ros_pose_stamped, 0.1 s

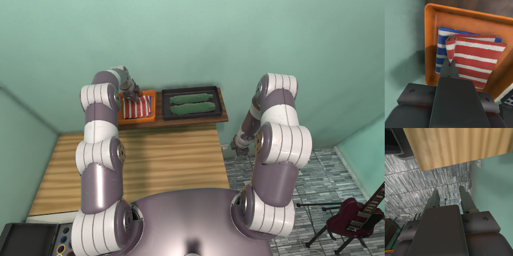R 377 -280 1024, 4 -1 -100, 100 0 4, 50. L 685 237 1166, 29 0 -96, -96 0 -29, 3. Base. Head -6 56. Camera 15 -7 1839, 55 -6 -83, -10 -99 0
right_pose: {position: {x: 0.3771, y: -0.2796, z: 1.0239}, orientation: {x: 0.708, y: 0.706, z: 0.009, w: 0.017}}
right_gripper: {position: 0.0500}
left_pose: {position: {x: 0.6852, y: 0.2371, z: 1.1657}, orientation: {x: -0.700, y: 0.700, z: -0.103, w: 0.101}}
left_gripper: {position: 0.0033}
base: {forward: 0.0000, left: 0.0000, turn_left: 0.000}
head: {pan: -0.101, tilt: 0.978}

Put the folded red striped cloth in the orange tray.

right_pose: {position: {x: 0.3773, y: -0.2797, z: 1.0239}, orientation: {x: 0.708, y: 0.706, z: 0.009, w: 0.016}}
left_pose: {position: {x: 0.6873, y: 0.2368, z: 1.1656}, orientation: {x: -0.699, y: 0.700, z: -0.103, w: 0.101}}
left_gripper: {position: 0.0133}
base: {forward: -0.0002, left: 0.0000, turn_left: -0.001}
head: {pan: -0.099, tilt: 0.978}
